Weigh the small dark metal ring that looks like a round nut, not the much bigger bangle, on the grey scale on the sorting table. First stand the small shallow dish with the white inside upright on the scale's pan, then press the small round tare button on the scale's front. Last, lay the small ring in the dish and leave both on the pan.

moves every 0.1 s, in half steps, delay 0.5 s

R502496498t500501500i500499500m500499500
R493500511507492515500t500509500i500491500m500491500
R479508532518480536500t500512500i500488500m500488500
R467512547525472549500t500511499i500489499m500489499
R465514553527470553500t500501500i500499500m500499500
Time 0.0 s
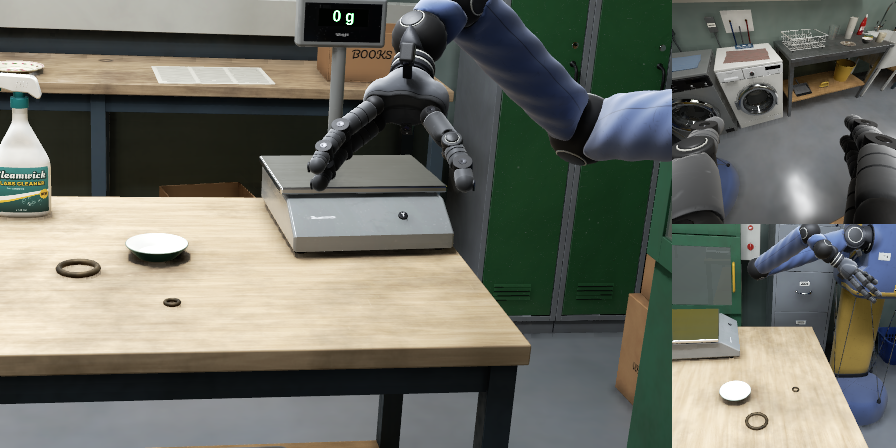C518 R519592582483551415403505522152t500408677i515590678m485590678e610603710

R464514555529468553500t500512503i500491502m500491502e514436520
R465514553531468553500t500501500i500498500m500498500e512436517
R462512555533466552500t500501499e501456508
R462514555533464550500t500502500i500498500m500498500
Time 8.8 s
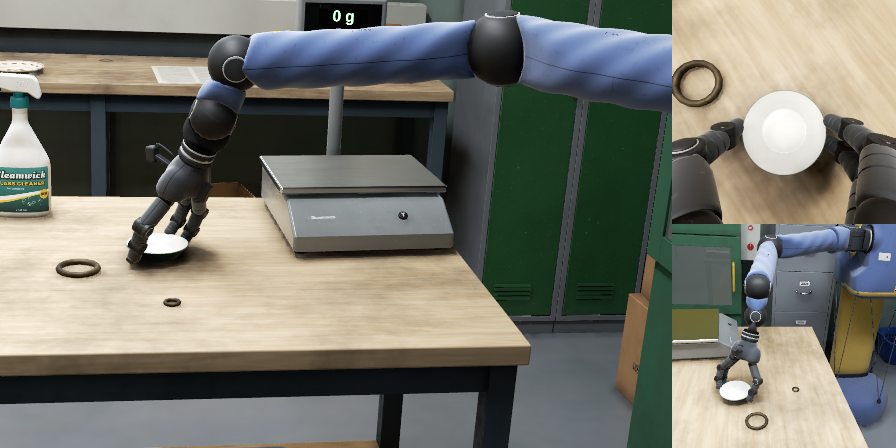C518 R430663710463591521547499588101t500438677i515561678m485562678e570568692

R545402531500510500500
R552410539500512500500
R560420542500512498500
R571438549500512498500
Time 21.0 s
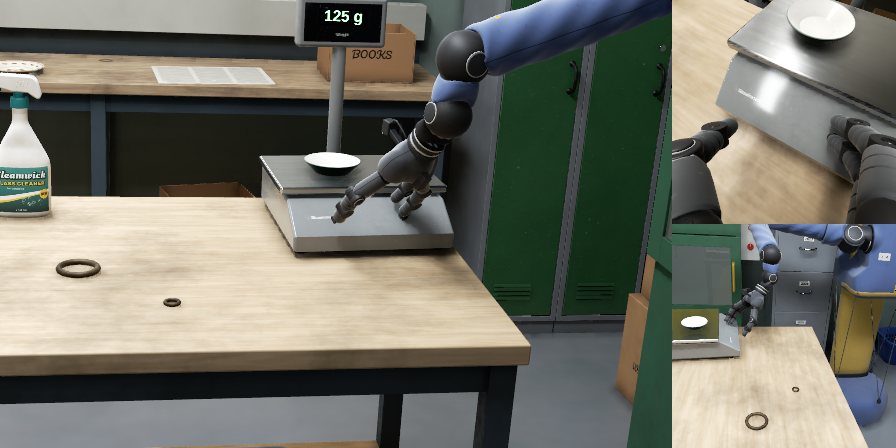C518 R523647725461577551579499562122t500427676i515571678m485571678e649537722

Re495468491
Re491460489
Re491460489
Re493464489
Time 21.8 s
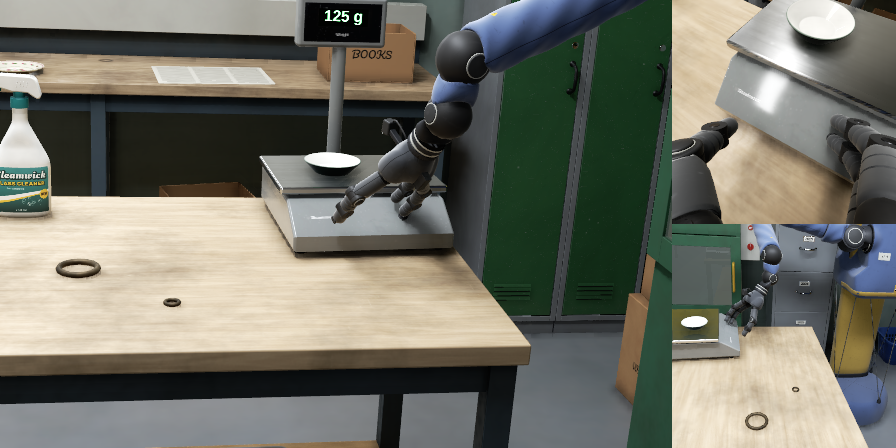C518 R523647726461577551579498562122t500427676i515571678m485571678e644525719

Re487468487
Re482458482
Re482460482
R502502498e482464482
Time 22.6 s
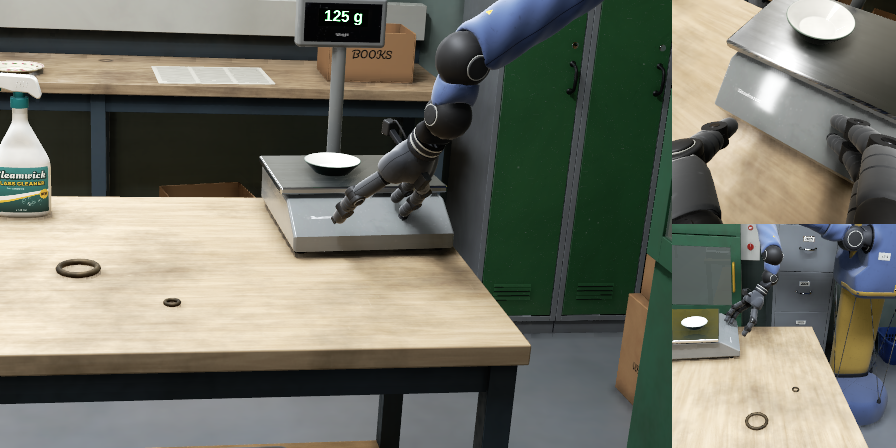C518 R523647725461576551579498562122t500427676i515571678m485572678e637511712

R483446448496494500500i500488500m500489500
R459454432493492493500t500505500i500488500m500489500e475494491
R435474427489488487500t500504500i500488500m500488500e450514495
R422494432488484483500t500505500i500488497m500489500e438528498
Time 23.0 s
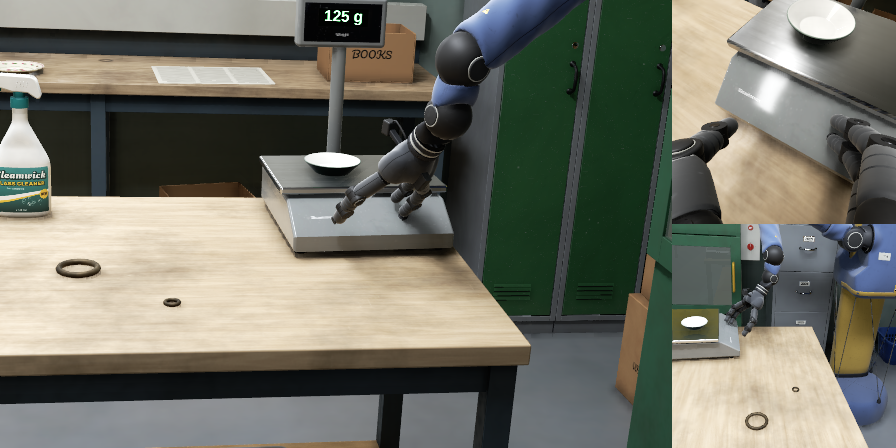C518 R523647725461576551579498562121t500427676i515571678m485572678e633505709

R422504440488482483500t500508500i500488491m500488494e432530495
R427506444488484483500t500509500i500487484m500488489
R433502447487484485500t500509499i500488486m500487483
R435502449487484485500t500512490i500491491m500489487
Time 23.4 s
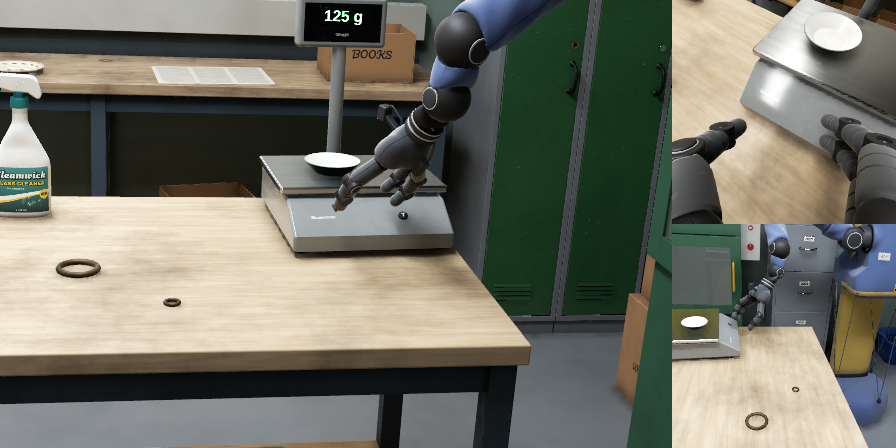C518 R519638715460578548576499565096t500439676i515556678m485558678e630500706

R435504449487484485500t500512486i500497497m500496493
R431506447487484485500t500512485i500497499m500497498
R425506444485484484500t500509491m500497500
R423506442485482484500t500506500i500497499m500497499
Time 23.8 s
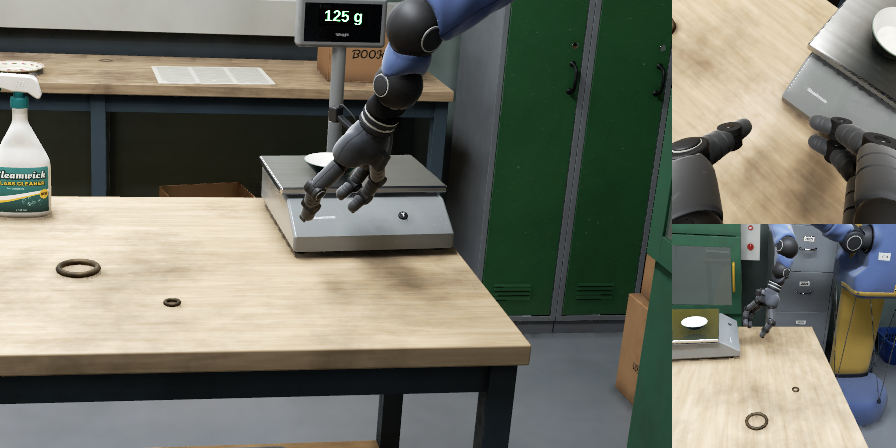C518 R502639702467587537568495573071t500447677i515539669m485542672e615503703

R420506440486480482500t500493506i500499500m500499500
R418506437484480482500t500497500
R418506437484482482500t500501496
R420510440486482482500t500505495
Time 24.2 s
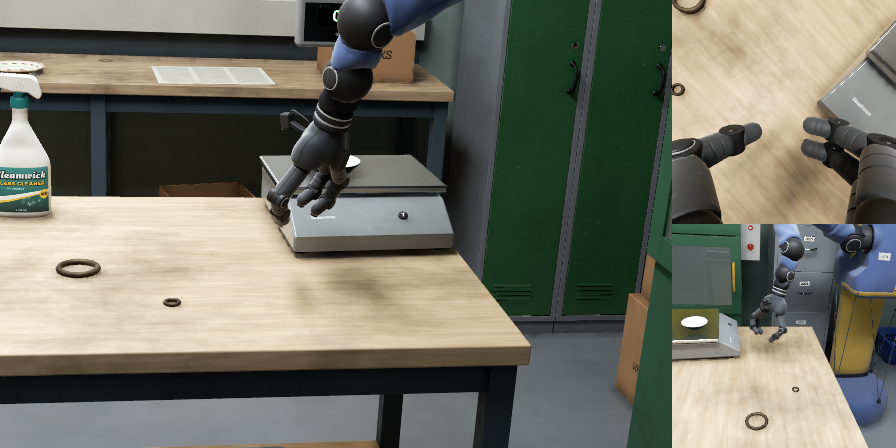C518 R487641691475593525558494581046t500463663i515531660m485532660e598502694

R420516440486482482500
R425526442489486485500t500503499e403564426
R433534447493490491500t500502500e418572439
R450538461
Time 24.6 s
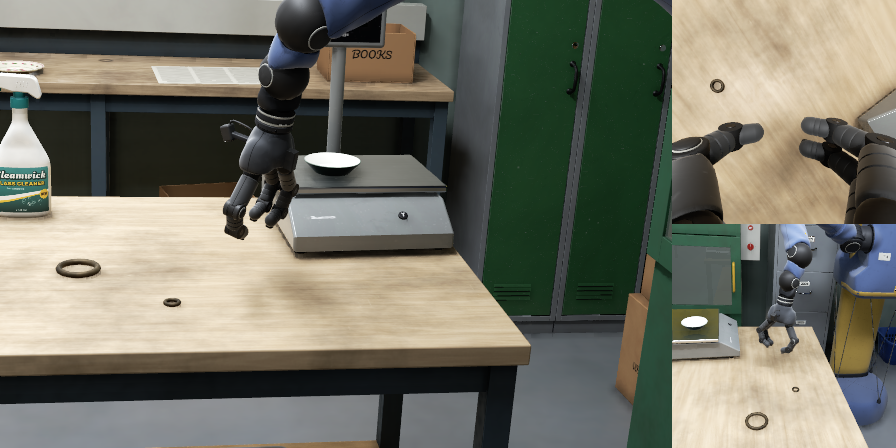C518 R468644676487599511544496590043t500464662i515529660m485530660e572503676

R467536471
R482526482500500502500
R491518489
R495508493
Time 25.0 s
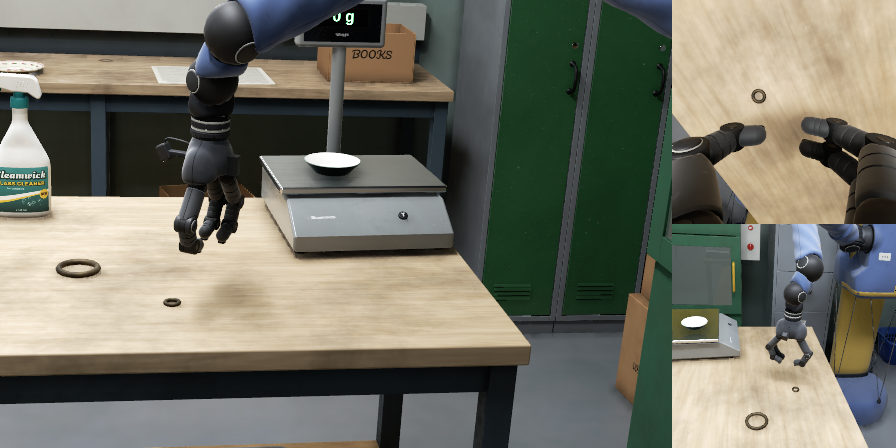C518 R450649663499600501533499594039t500468658i515529660m485530660e552513659

R500502496
hold
hold
hold
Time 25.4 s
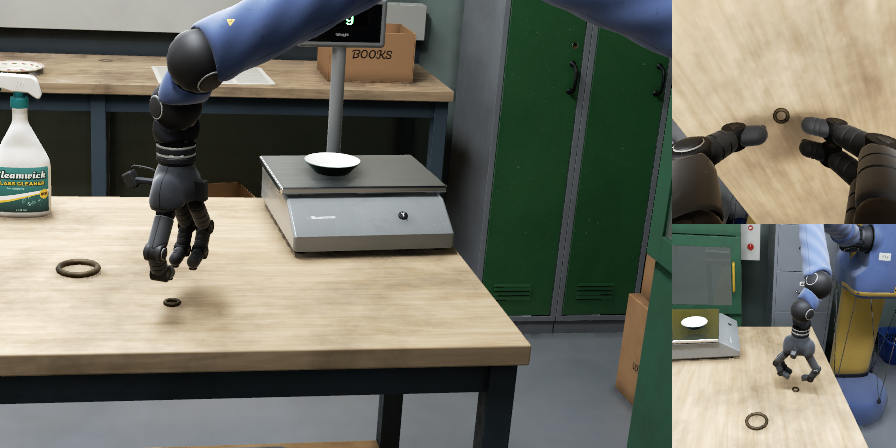C518 R443657658500600500532500595038t500469659i515529660m485530660e546519653

R502496498
hold
R502494500
R504494500
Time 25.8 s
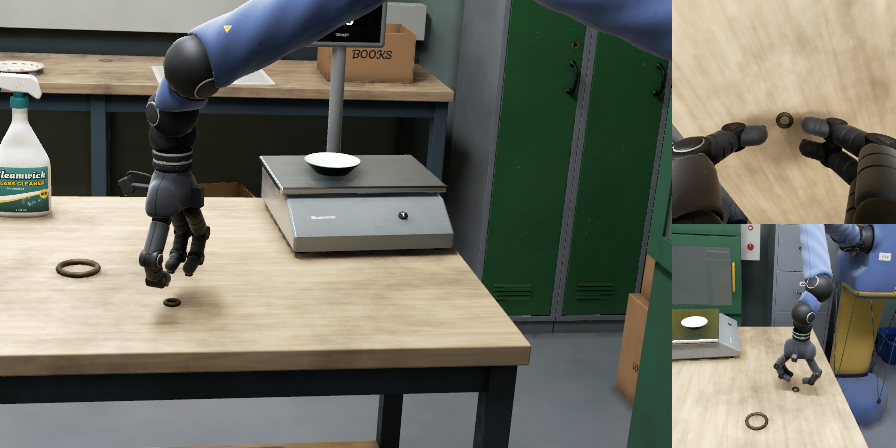C518 R442658657500600500532500595038t500469659i515529660m485530660e546520653

hold
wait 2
R500522496
R498546496t500503499i500497499m500497499
R500548498t500502500i500498500m500498500
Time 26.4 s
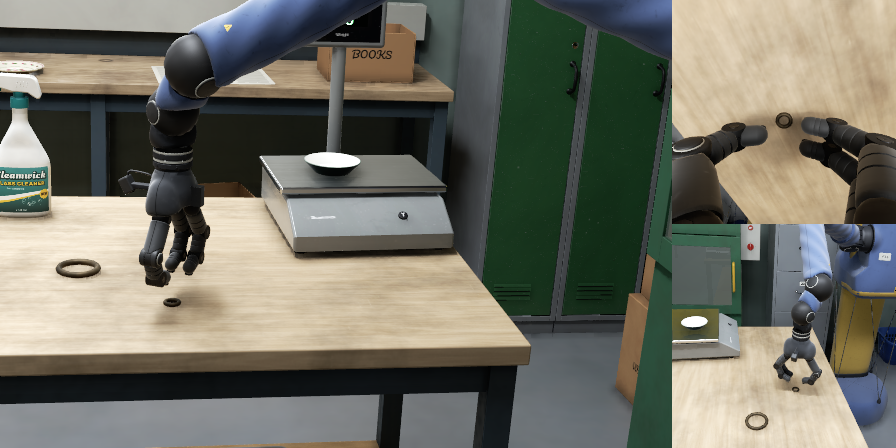C518 R443658657500600500532500595038t500469659i515529660m485530660e546519654

R500532498t500504499i500497499m500497499
R504518498t500499500i500500501m500500501
R504510498t500499501m500500501
Rt500499501
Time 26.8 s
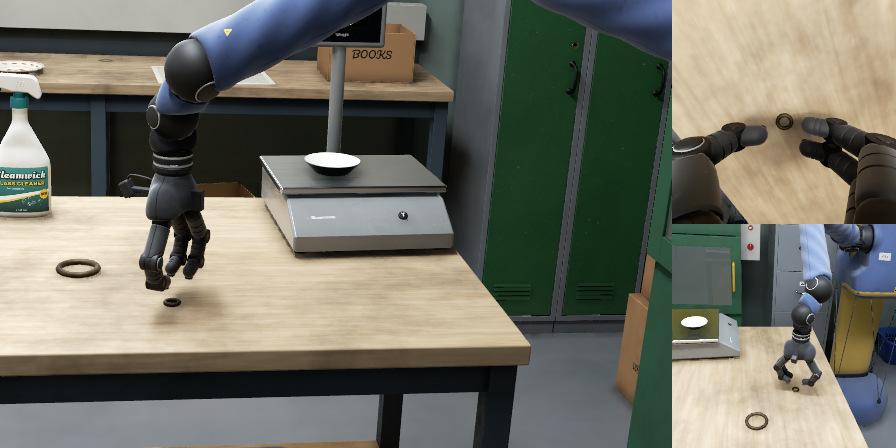C518 R442663657500600500532500595037t500470658i515529660m485529660e544523653

hold
hold
Rt500504500i500496500m500496500
Rt500505500i500495500m500495500
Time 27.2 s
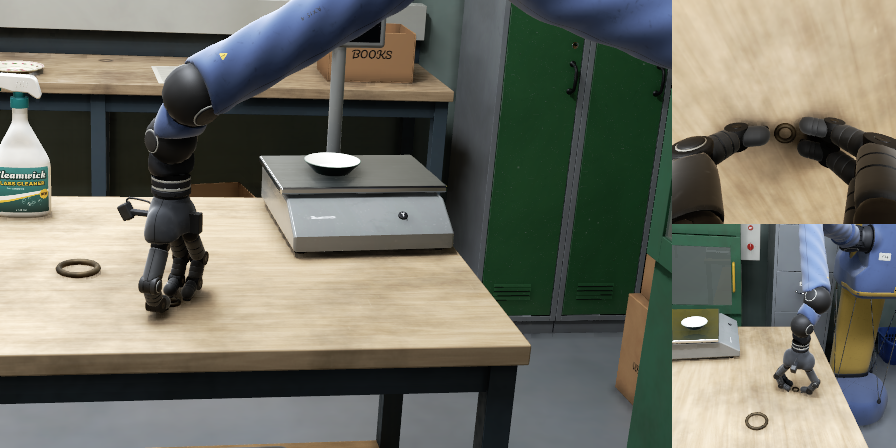C518 R442669657500600500532500595033t500471658i515527660m485528660e543526653

hold
Rt500503500i500496500m500496500
Ri500496500m500496500
Rt500502500i500496500m500496500
Rt500503501i500496501m500496501
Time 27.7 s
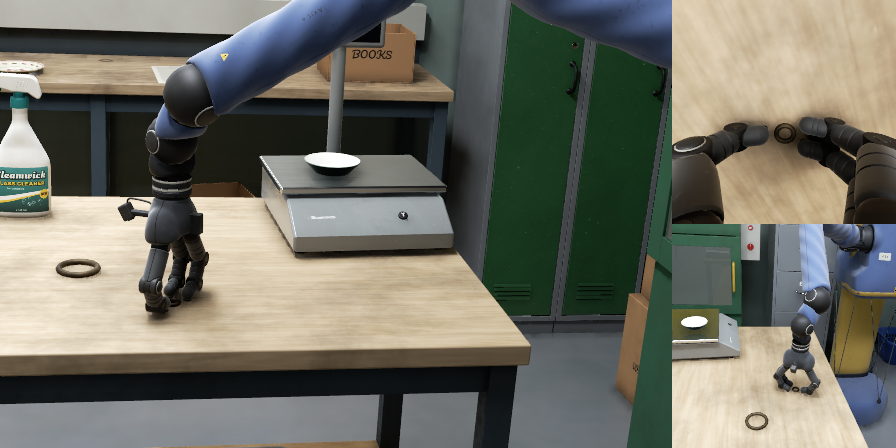C518 R442669657500600500532500595032t500472659i515526660m485527660e543526653

Rt500504501i500496501m500496501
Rt500504500i500496500m500496500
Rt500504500i500495500m500495500
Rt500499500i500495500m500499500
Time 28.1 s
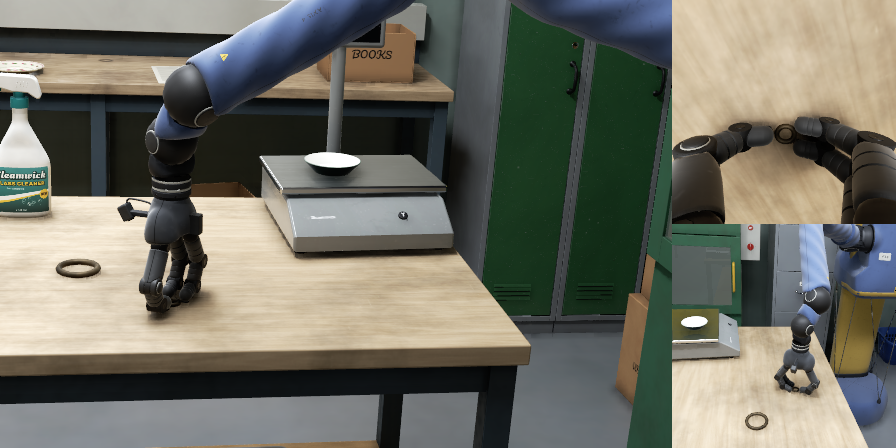C518 R442669657500600500532500595021t500477658i515520659m485521659e543526653

Rt500500499i500499499
Rt500503498i500499498m500498498
Ri500499499
Rm500498499
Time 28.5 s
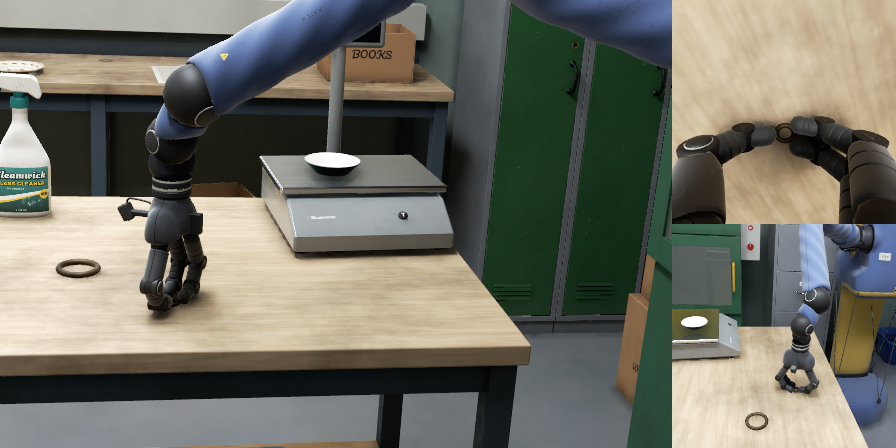C518 R442669657500600500532500595014t500480659i515516660m485517660e543526653

R502490498
R504480498i500498499
R504462500
R508446505
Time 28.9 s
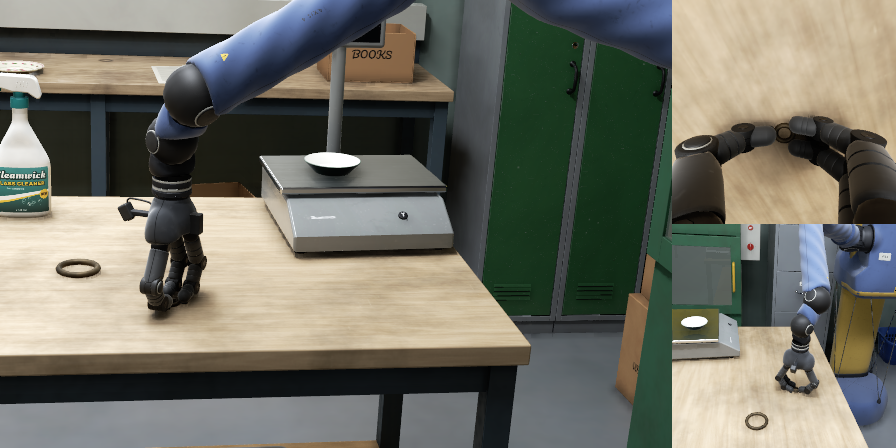C518 R442669657500600500532500595014t500480658i515515659m485516660e543526653

R514428520500502502500t500504499i500496499m500496499
R522416538502506504500e533464529
R531412553503510506500e546462543
R536418558503510508500t500505497i500496498m500495498
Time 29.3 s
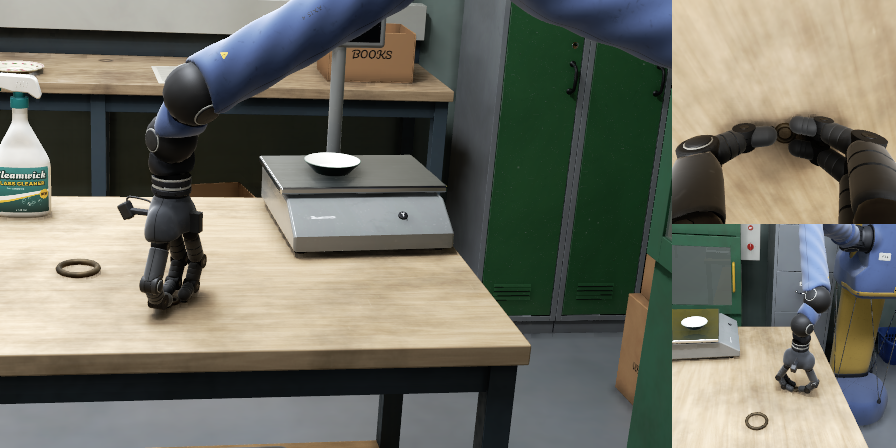C518 R442667657500600500532500595013t500480658i515515660m485517660e544523653

R538420562503512508500
R538420562505512509500
R538424564505512509500
R540430566505512509500e557482548
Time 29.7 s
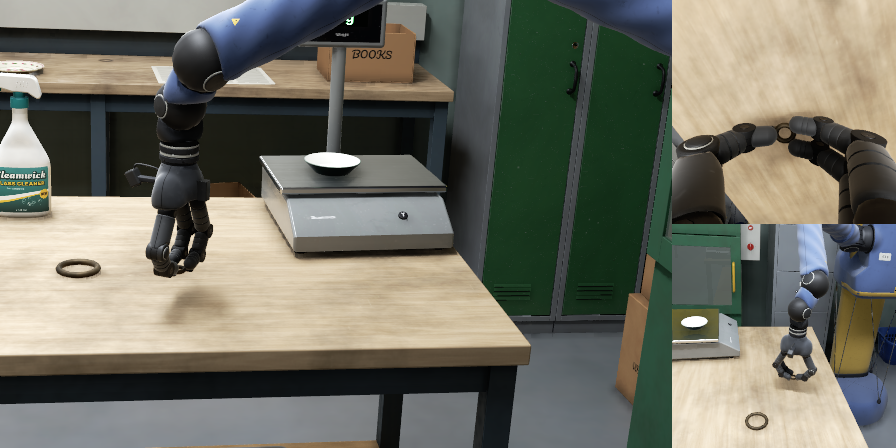C518 R445652663497600501535500594013t500480659i515515660m485516660e553513660

R545440575505514509500e559490550
R548452581505514509500
R550466583503512508500
R549478587505512511500
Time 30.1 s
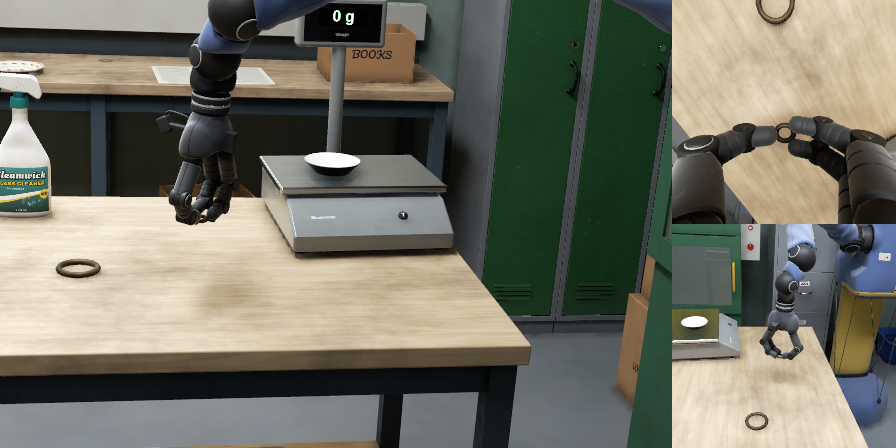C518 R453635677490599504543501590013t500480659i515515660m485516660e568503671

R551490590505512511500
R551494590505512509500
R551496588505512509500e557530552
R551498588505512511500
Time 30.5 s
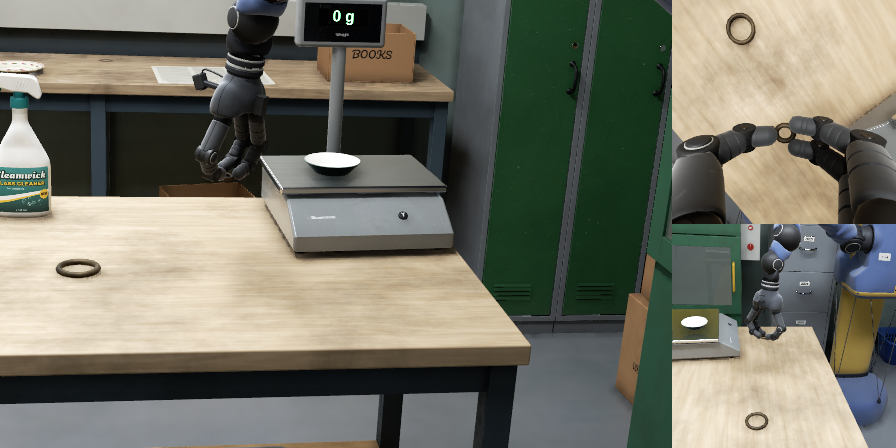C518 R462624694483598508551502586013t500480659i515515660m485516660e584500684

R553498590505514511500
R553498590505514509500
R551496588505512509500
R551498590507512511500
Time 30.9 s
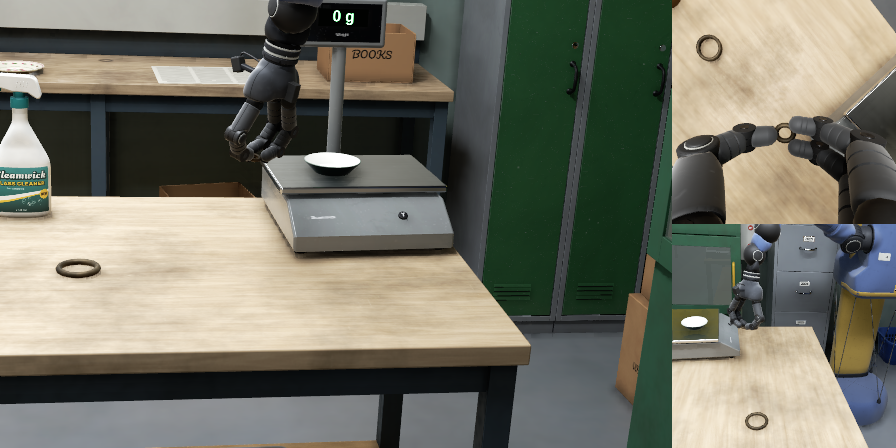C518 R472622714477596512558504581012t500480659i515515660m485516660e600503696

R553498590507514511500
R553502590505514509500
R550510585505510509500
R543518575503506506500
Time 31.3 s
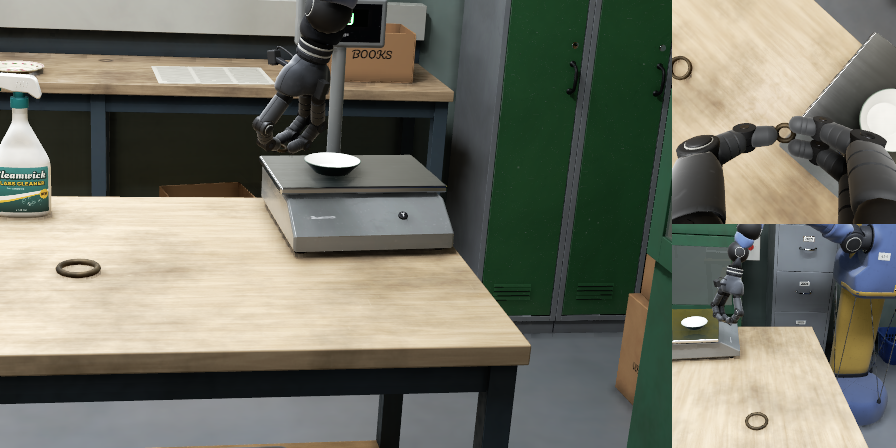C518 R482623731472594517565506576012t500481659i515515660m485516660e611508704

R535524556502504502500
R524528539
R516522524e499532510
R511512511
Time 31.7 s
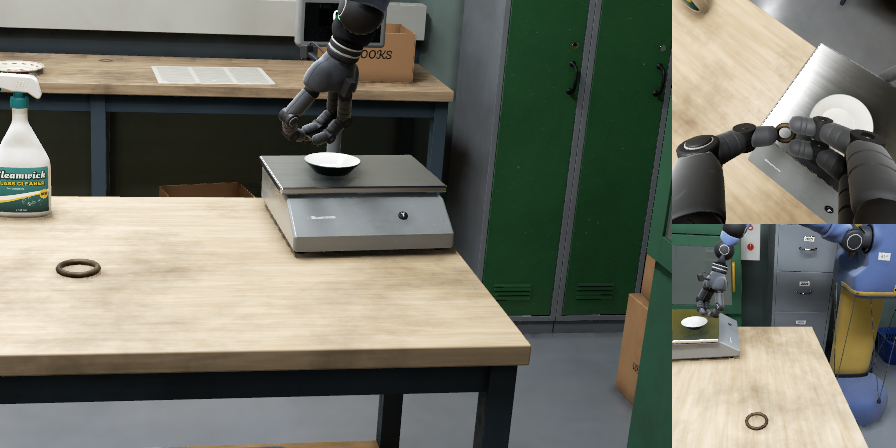C518 R493623751467592522571509570012t500481658i515515660m485516660e626514711

R508504503
R504500498502500500500
hold
hold
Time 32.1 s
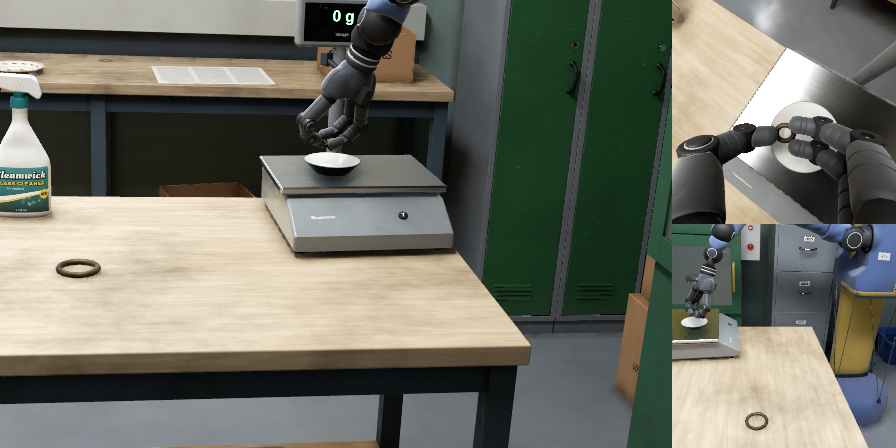C518 R499629765465591524573510568012t500481658i515515660m485516660e631518714

R504496498
hold
R502504498
R502518498
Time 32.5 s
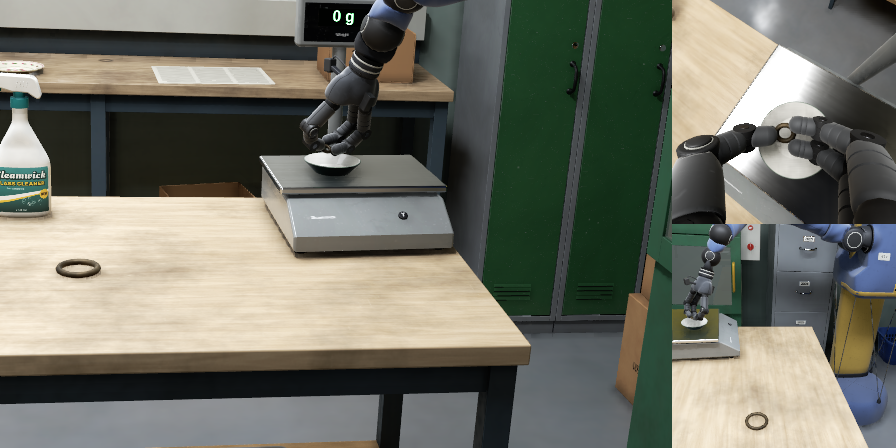C518 R501632767465590525573509568012t500481658i515515660m485516660e632520715

R502524498
R502520500
R502508498
hold
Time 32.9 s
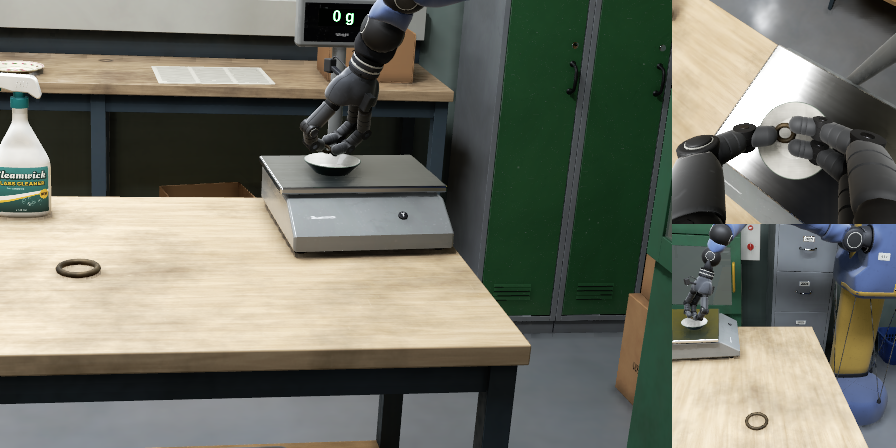C518 R501632767465590525573509568012t500481658i515515660m485516660e632520715

hold
hold
R502496498
Rt500502499i500498499m500498499
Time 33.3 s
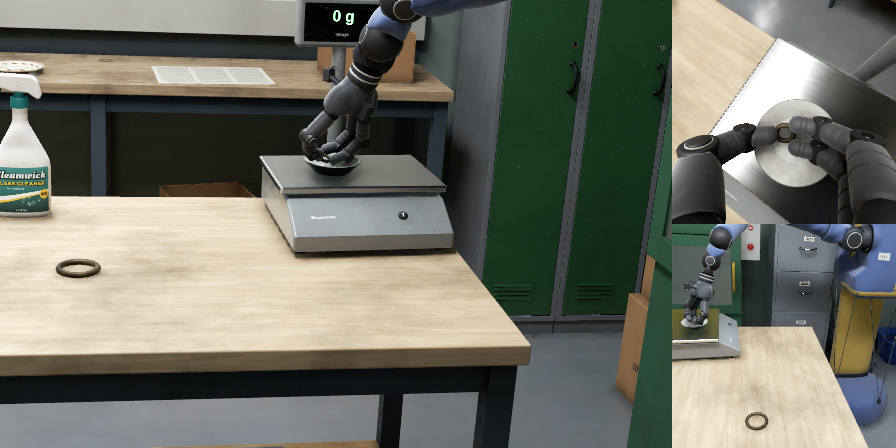C518 R501637767465590525573509568012t500481658i515515660m485516660e631523716

Rt500501500i500499500m500499500
Rt500498500i500502500m500502500
Rt500497500i500503500m500503500
Rt500495500i500505500m500505500
